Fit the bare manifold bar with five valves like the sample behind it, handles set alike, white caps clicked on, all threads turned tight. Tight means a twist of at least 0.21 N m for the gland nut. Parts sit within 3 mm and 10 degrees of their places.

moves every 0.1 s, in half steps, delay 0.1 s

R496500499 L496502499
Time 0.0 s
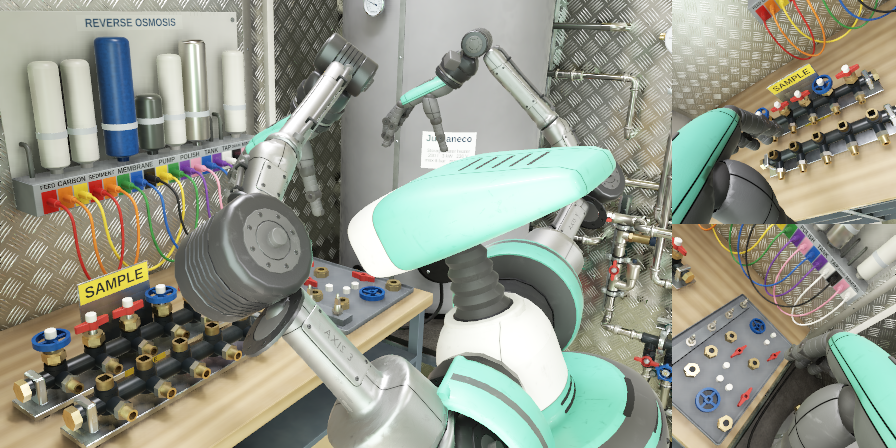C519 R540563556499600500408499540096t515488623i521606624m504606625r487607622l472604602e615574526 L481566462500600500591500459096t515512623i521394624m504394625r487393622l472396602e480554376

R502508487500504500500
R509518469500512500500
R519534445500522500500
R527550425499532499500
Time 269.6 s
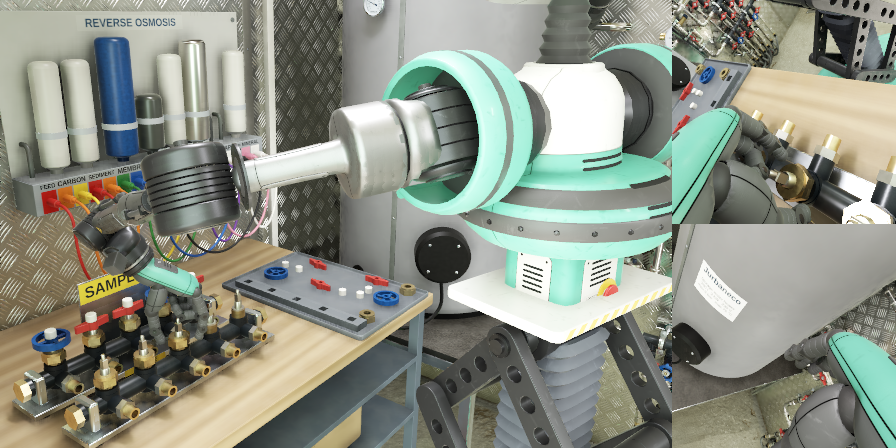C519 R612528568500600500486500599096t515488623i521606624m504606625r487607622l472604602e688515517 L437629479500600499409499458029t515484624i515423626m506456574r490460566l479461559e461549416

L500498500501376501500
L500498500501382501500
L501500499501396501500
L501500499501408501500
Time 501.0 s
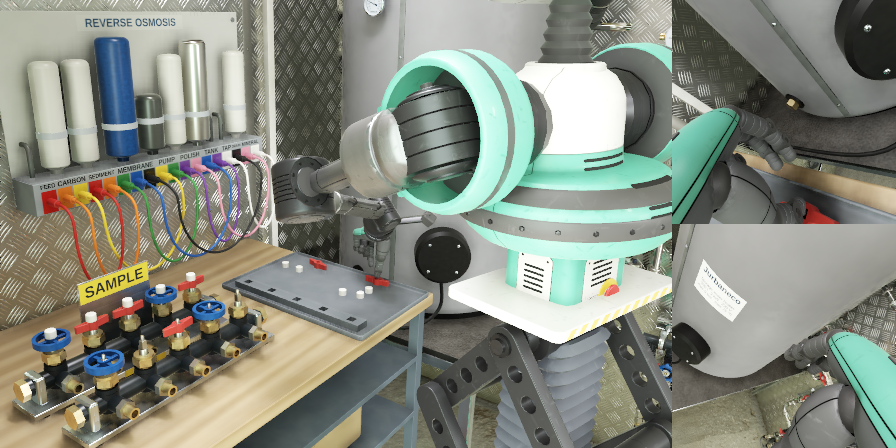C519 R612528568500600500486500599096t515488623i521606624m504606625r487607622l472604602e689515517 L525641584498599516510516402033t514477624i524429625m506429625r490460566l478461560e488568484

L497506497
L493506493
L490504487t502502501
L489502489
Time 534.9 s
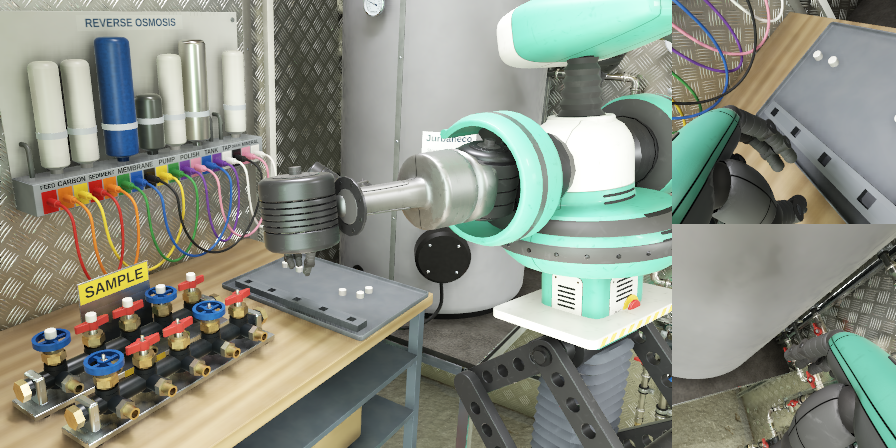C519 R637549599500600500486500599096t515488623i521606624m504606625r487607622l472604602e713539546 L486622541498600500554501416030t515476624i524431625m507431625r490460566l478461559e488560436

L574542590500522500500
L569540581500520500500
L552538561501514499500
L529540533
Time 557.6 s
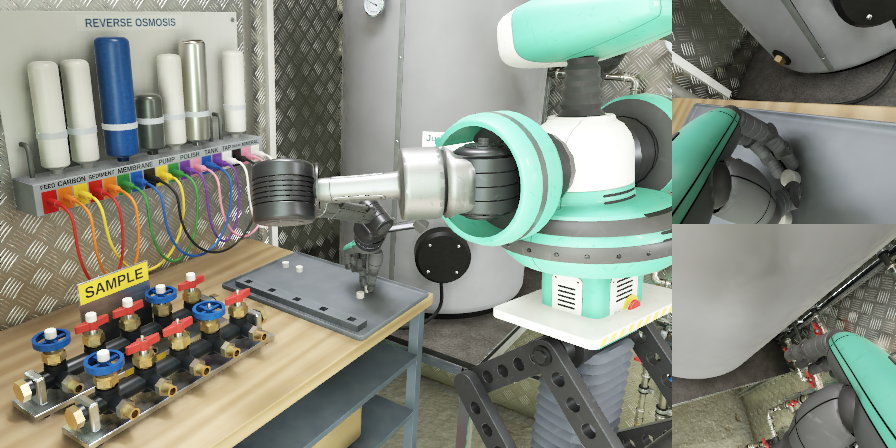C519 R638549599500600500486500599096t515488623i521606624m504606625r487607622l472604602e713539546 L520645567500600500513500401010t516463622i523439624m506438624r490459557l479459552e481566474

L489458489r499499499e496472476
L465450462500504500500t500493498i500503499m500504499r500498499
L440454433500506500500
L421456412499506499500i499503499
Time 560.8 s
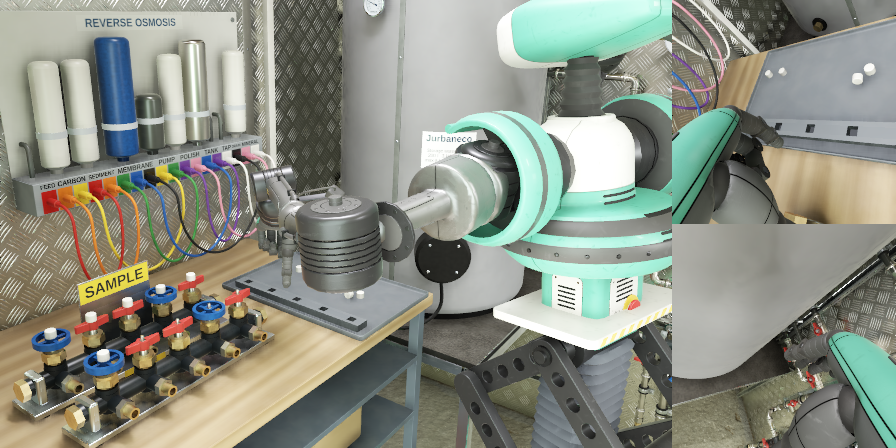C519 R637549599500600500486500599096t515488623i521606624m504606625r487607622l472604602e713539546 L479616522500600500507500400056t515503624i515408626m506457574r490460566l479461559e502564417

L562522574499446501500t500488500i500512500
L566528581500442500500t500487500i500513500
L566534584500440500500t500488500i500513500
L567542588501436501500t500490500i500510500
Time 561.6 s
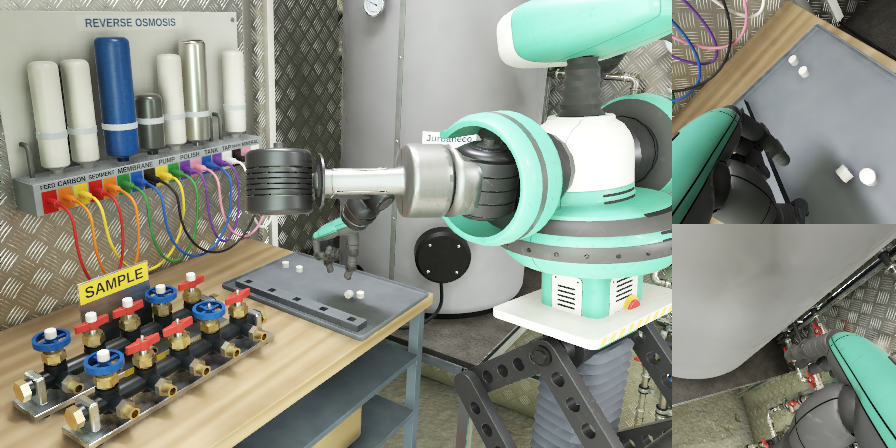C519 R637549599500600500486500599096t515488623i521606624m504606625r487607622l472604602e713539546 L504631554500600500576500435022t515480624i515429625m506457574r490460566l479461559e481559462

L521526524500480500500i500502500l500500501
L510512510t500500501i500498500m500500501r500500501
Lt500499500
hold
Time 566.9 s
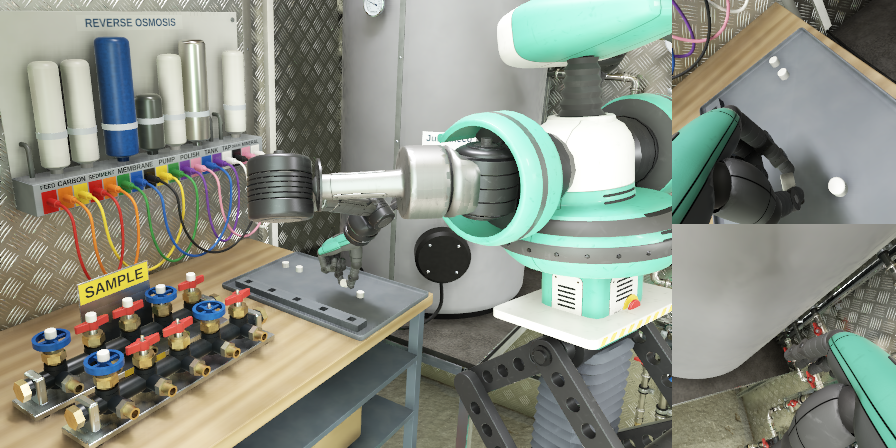C519 R638549599500600500486500599096t515488623i521606624m504606625r487607622l472604602e713539546 L506638557504600505572500431004t515468625i516441626m507456568r491459561l479460555e481562467

L497500497466516537500
L497500497467516538500
L497502497467518541500
L499502496470518541500e519490574
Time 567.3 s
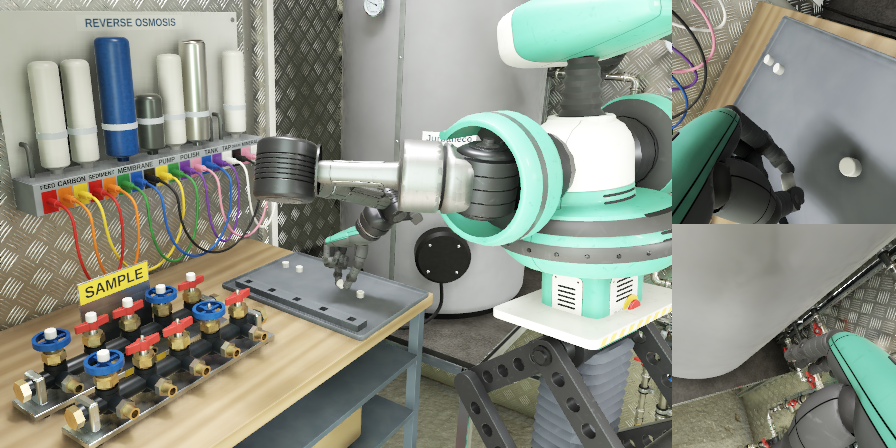C519 R638549599500600500486500599096t515488623i521606624m504606625r487607622l472604602e713539546 L505638556478596482563500423004t515468625i516441626m507456568r491459561l479460555e482559482

L499504496471518542500
L499504496471518542500
L500506494473516544500
L499508493476516541500e532506564
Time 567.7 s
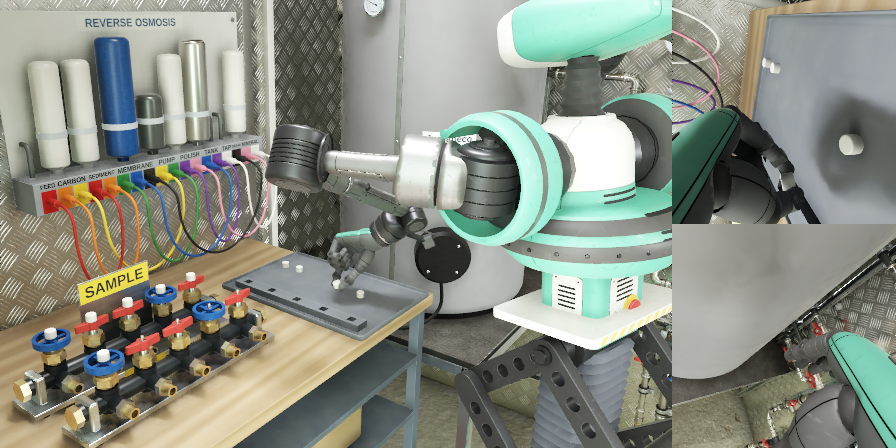C519 R638549599500600500486500599096t515488623i521606624m504606625r487607622l472604602e713538546 L503638554448579468553500415004t515468625i516441626m507456568r491459561l479460555e486558497

L500516494484510527500e522504545
L499522499
L499528499
L500526500
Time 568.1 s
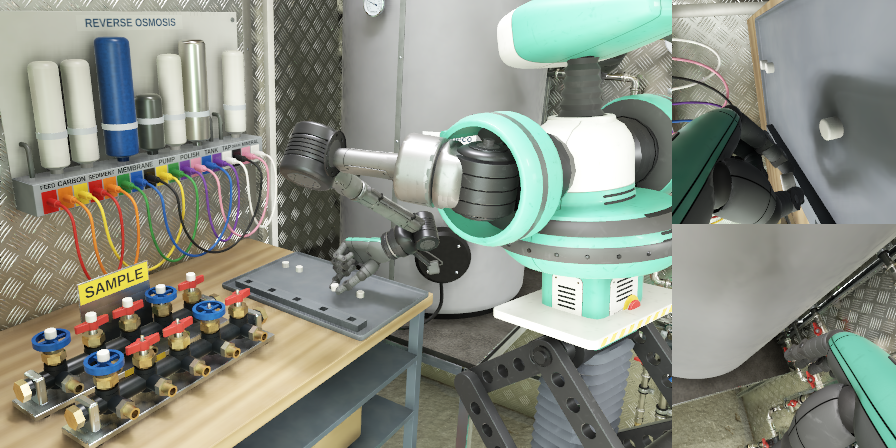C519 R638549599500600500486500599096t515488623i521606624m504606625r487607622l472604602e712539546 L503640553432563464547500411004t515468625i516441626m507456568r491459561l479460555e491560506

L501520499t501495498r499499499
L500514500
L500510500
L500508500501500499500
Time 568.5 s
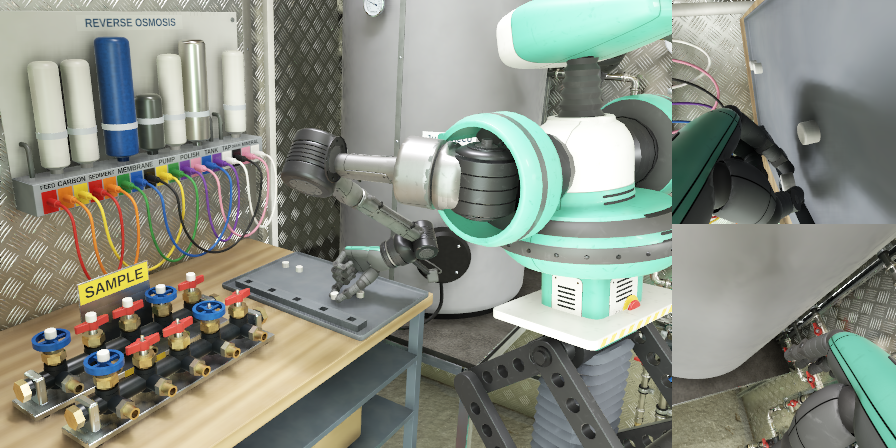C519 R638549599500600500486500599096t515488623i521606624m504606625r487607622l472604602e712539546 L503645553432564464547500412004t516468624i516441626m507456568r490459561l479460555e491562507

L499502499506500489500
L497498497511500480500
L497496497510500482500
L499498499
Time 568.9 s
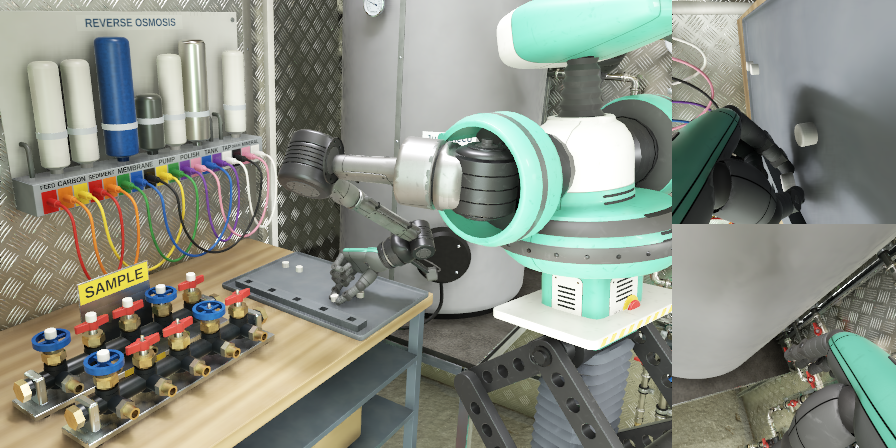C519 R638549599500600500486500599096t515488623i521606624m504606625r487607622l472604602e713539546 L503646553436569466547500412004t516468624i516441626m507456568r490458561l479460555e489562503

hold
hold
Lt500496499i500504499
Lt500499500i500501500
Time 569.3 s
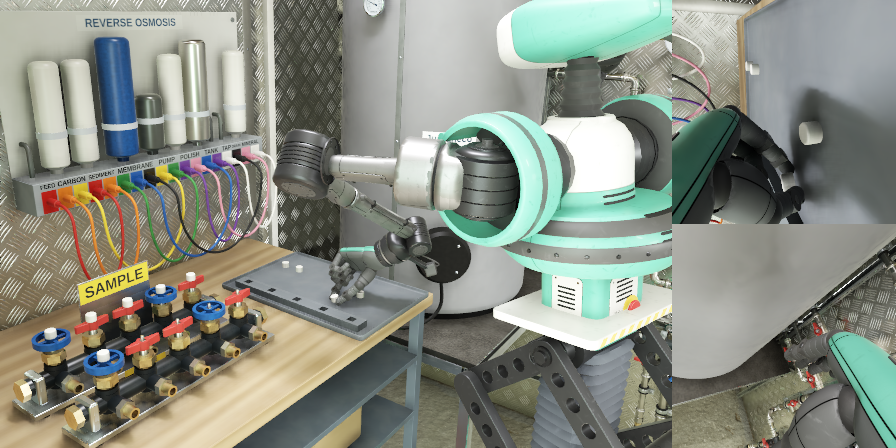C519 R638549599500600500486500599096t515488623i521606624m504606625r487607622l472604602e713539546 L503646553439572468547500412004t516468624i516441626m507456568r490458561l479460555e488562501

Lt500501500i500499500
Lt500501500i500499500
Lt500502500i500498500
Lt500503500i500498500
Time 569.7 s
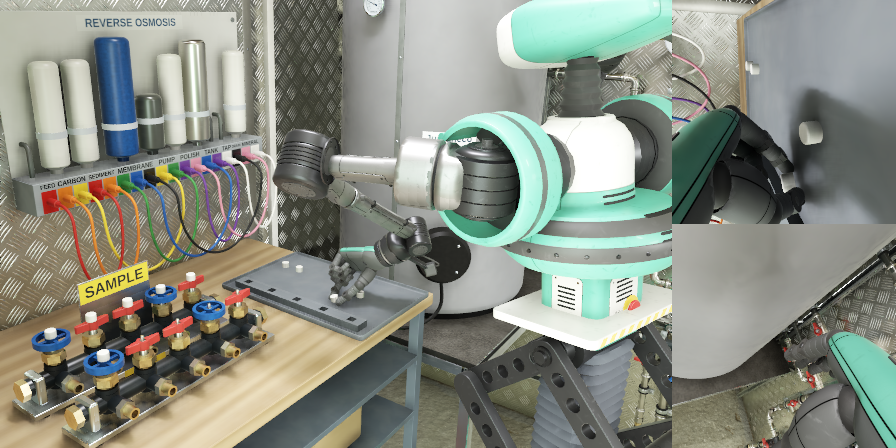C519 R637549599500600500486500599096t515488623i521606624m504606625r487607622l472604602e713539546 L503646553439572468547500412006t516469624i516439626m507456568r490458561l479460555e488562501

Lt500506500i500493500m500500501r500500501l500500501
Lt500508500i500490499m500500502r500500502l500500502
Lt499505500i499492499m500501503
Lm500501503r500500502l500500502
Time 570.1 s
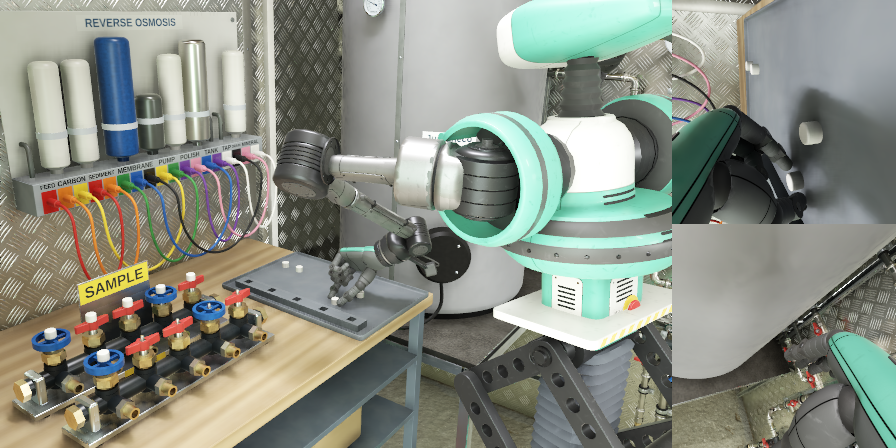C519 R638549599500600500486500599096t515488623i521606624m504606625r487607622l472604602e713539546 L503646553439572468547500412016t516475624i516433626m507456569r490459562l478460556e488562501

Lm500500503r500500502
Lr500500502
Lm500499502l500500501
Lr500501501
L500498500r500501501
Ll501501501
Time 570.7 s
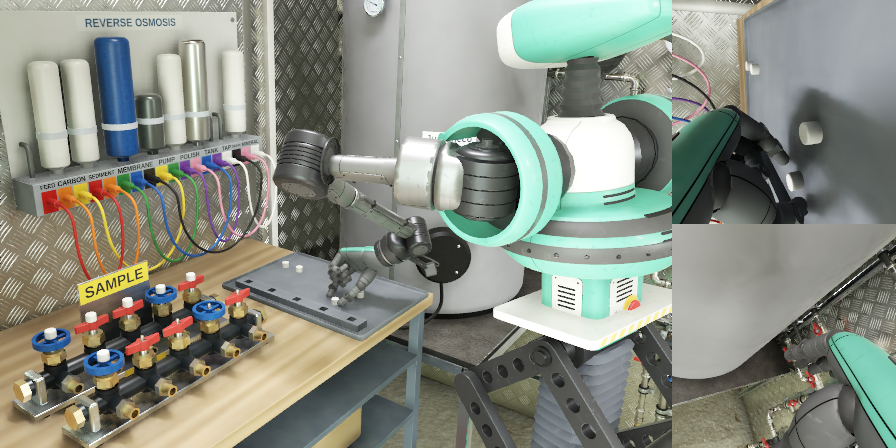C519 R638549599500600500486500599096t515488623i521606624m504606625r487607622l472604602e713539546 L503646553439572468547500412020t515477624i515428625m507456574r490459565l478460559e488562501

L500496500r500500501
L500484500
L500472500503500497500
L497470497510500482500e481474455
L496476496517500463500e469472421
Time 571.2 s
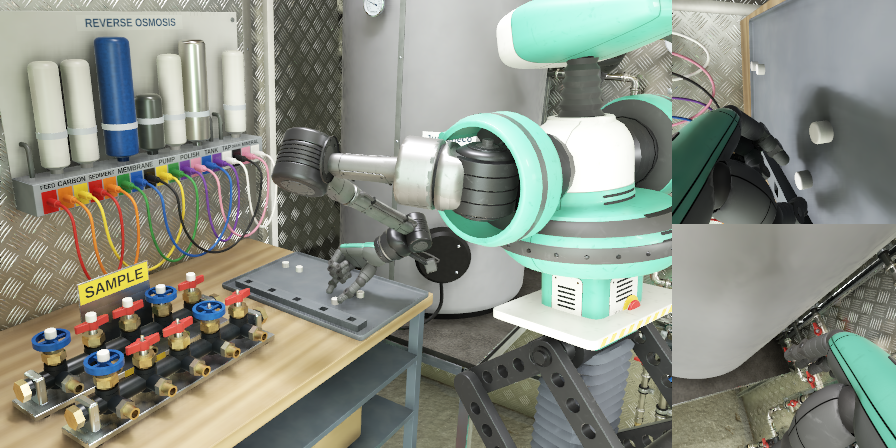C519 R638549599500600500486500599096t515488623i521606624m504606625r487607622l472604602e713539546 L502643553439573468547500412020t515477624i515428625m507456574r490459566l479461560e488560500

L493478496524500454500e467476395
L493482496526500452500
L493482496526500452500
L493484496524500451500
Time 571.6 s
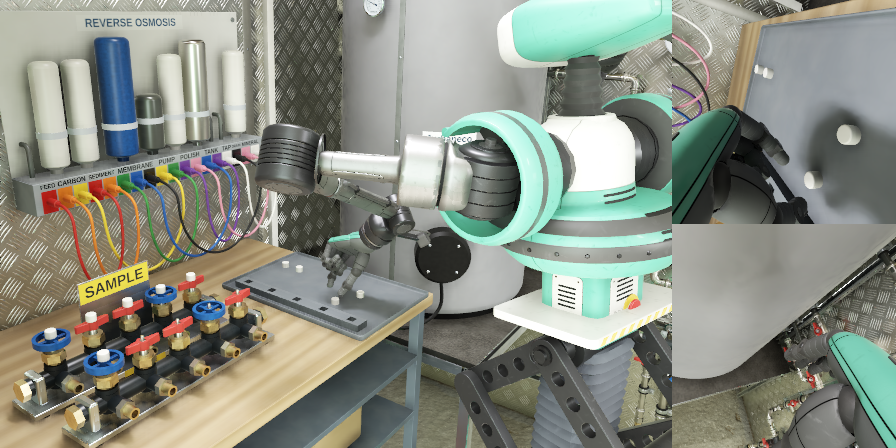C519 R638549599500600500486500599096t515488623i521606624m504606625r487607622l472604602e713538546 L502639553462591480547500411020t515477624i515428625m507456574r490459566l479461560e482556481

L492484494524500451500
L492484497524500454500
L494490497517500472500
L497494500509500489500
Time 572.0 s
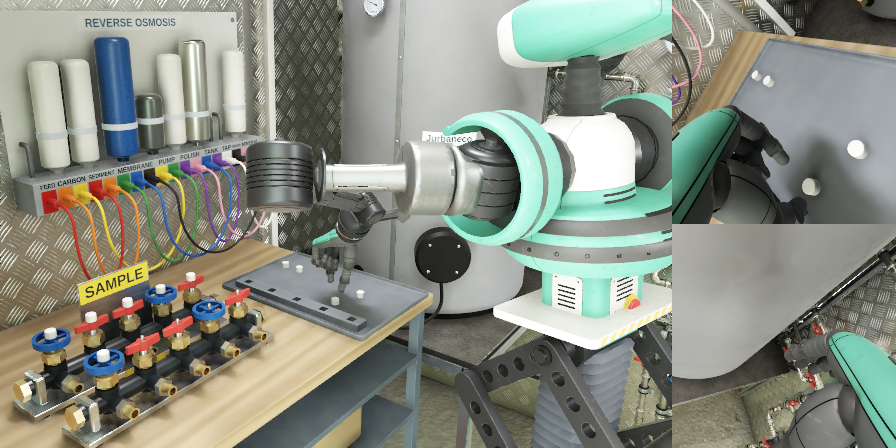C519 R638549599500600500486500599096t515488623i521606624m504606625r487607622l472604602e713538546 L502636552495600497546499411020t515477624i515428625m507456574r490459566l479461560e481557459

hold
hold
hold
Lt500504501i500495501m499500504
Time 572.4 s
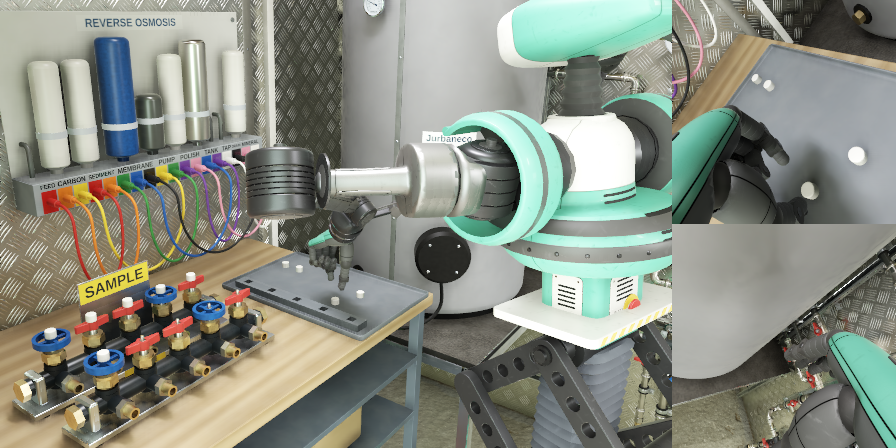C519 R638549599500600500486500599096t515488623i521606624m504606625r487607622l472604602e713538546 L502635553500600500546500411020t515477624i515428625m507456574r490459566l479461560e482558456

Lt500514502i501484502m499499521
Lt500526501i503475501m498473544
Lt500529498i506476499m498448544
Lt500520496i507483497m501448525
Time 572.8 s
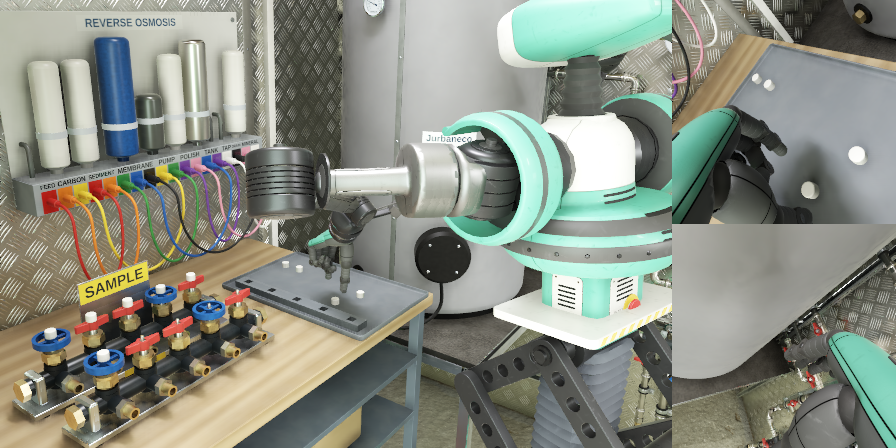C519 R637549599500600500486500599096t515488623i521606624m504606625r487607622l472604602e713538546 L502635553500600500546500411045t515492627i516411627m505453600r490459566l479461560e482558456

Li506492498m502466505
Lm502483500
hold
hold
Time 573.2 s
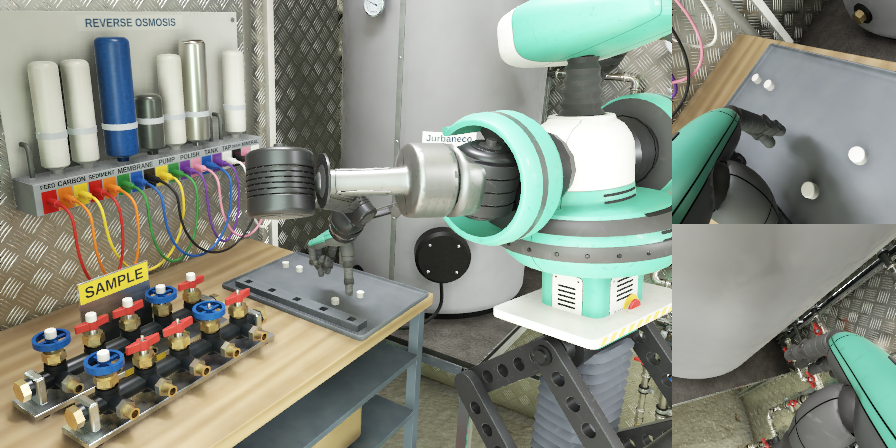C519 R638549599500600500486500599096t515488623i521606624m504606625r487607622l472604602e713538546 L502635553500600500546500411096t515512623i524395624m506398625r490459566l479461560e482558456

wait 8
L500502500t500494502i500502501m500501500
L499502499500502500500t500487502i500507501m500507500
L499502499t500483502i500511501m500511500
L499502499500502500500t500488500i500512500m500511500
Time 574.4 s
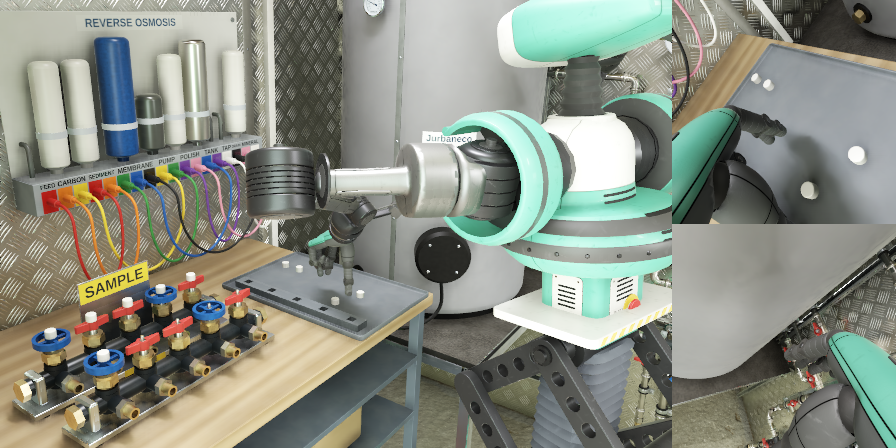C519 R638549599500600500486500599096t515488623i521606624m504606625r487607622l472604602e713538546 L502636553500600500546500411094t515506624i524398625m506397626r490459566l479461560e482558456

L501502499500502500500t500491500i500511500m500511500
L501502499t500490500i500511500m500511500
L500502500500502500500t500487500i500511500m500512500
L500502500t500489500i500511500m500512500
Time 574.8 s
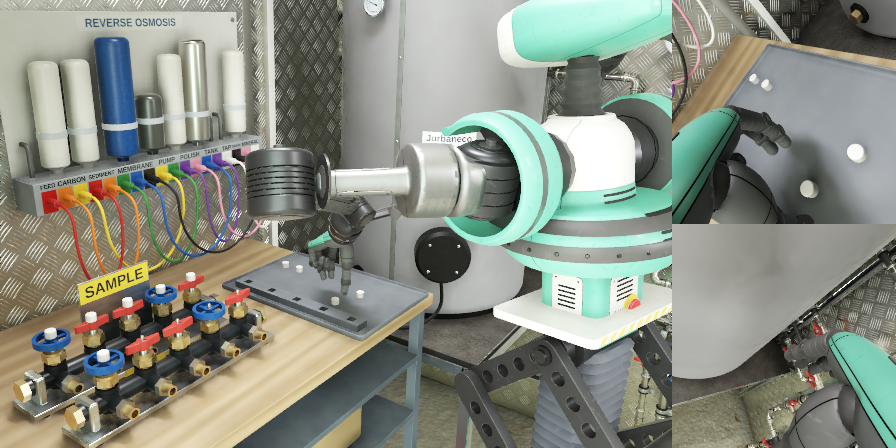C519 R638549599500600500486500599096t515488623i521606624m504606625r487607622l472604602e713538546 L502636552500600500545500411063t515491625i524414626m506412626r490459566l479461560e482558455

L500502500500502500500t500491500i500512500m500512500
L501504499500504500500t500501500i500501500m500502500
L499510499500508500500t501495499i499503499m500503499r500500498l500500499
L499518499500510500500t500498500i500504500m500503500r500501500l501500500
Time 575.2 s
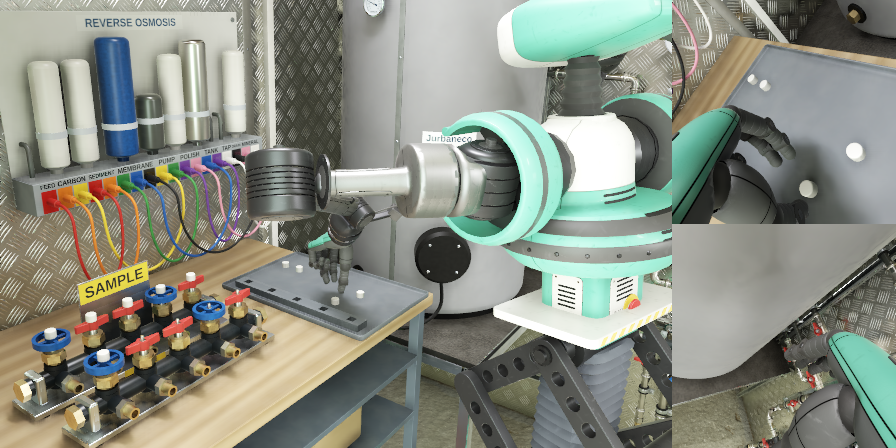C519 R638549599500600500486500599096t515488623i521606624m504606625r487607622l472604602e713538546 L502637552500600500543500410039t515480625i524426626m506425626r490459566l479461560e482558455

L499528499t500496500m500505500
L499534499500504500500i500503500m500505500r500500501l500500501
L500536500t500495499i500502499m500502499r500499499l500500499
L501532499t500499500i500501500m500502500r500499500l499500500
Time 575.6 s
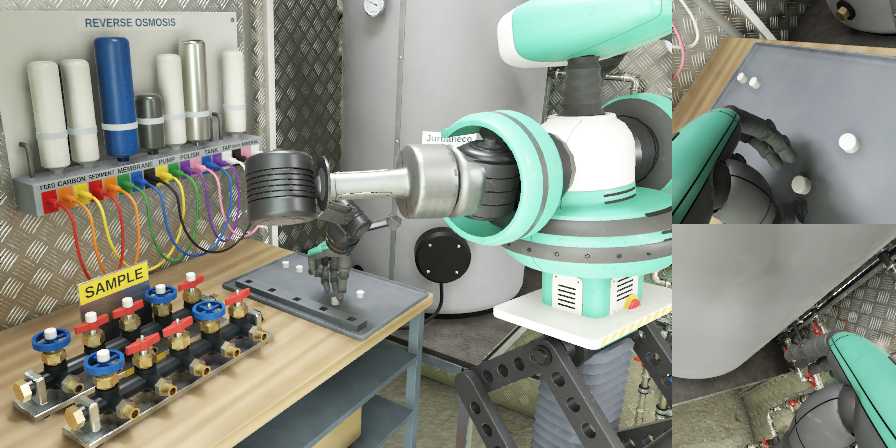C519 R638549599500600500486500599096t515488623i521606624m504606625r487607622l472604602e713538546 L501642552500600500539500408032t515476625i524430626m506429625r490460566l479461560e482560456

L501520499l501500500
L500506500500500500500r500500501l500500501
hold
Lt500502500
